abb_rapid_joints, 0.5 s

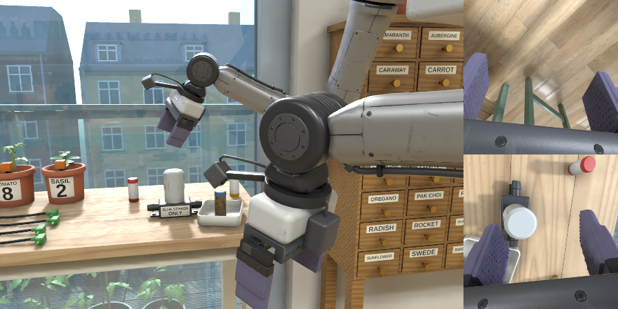R joints -2 17 31 111 9 -88 152, 393 -545 206, 38 -34 -86, -2 -94 35, 70. L joints 44 19 -78 90 -129 74 -3, 446 5 112, 2 -20 -98, -94 -33 5, 94. Torso joints 589. Base. Camera 680 338 331, -45 -87 -19, -89 46 -1
T_ROB_R: MoveAbsJ [-2.4,17.3,30.7,111.4,8.7,-88.2,152.2], vmax, fine, tool0;
T_ROB_R: g_MoveTo 70.3;
T_ROB_L: MoveAbsJ [44.4,19.3,-78.2,89.7,-129.2,73.5,-3.4], vmax, fine, tool0;
T_ROB_L: g_MoveTo 94.0;
Set_torso [589.5];
Set_base [0.0,0.0,0.0];

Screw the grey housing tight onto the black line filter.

Stop;
